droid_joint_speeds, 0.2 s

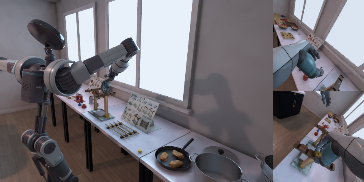R joints 132 30 -134 107 -47 23 147, 628 7 1109, 1 0 -100, 25 97 0, 20, tips 22 37 153, 34 79 155, 9 77 154. L joints 72 97 -65 129 40 -36 126, 615 432 1230, 58 -58 -58, -70 -71 0, 47, tips 21 -24 153, 30 -91 155, 6 -91 154. Torso joints 546. Base. Camera -675 -1155 1577, 83 50 -26, 53 -85 3

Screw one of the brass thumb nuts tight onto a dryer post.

[-0.67, 0.19, 0.86, -0.46, 0.23, 1.17, -1.48, 0.83, 0.000, -0.006, -0.003, 0.001, 0.007, 0.001, 0.000, 0.006, 0.002, 0.00, 0.01, 0.00, -0.01, 0.00, 0.02, 0.00, 0.61, 0.000, 0.000, 0.000, 0.000, 0.000, 0.000, 0.000, 0.000, 0.000, 0.000, 0.000, 0.000, 0.00]
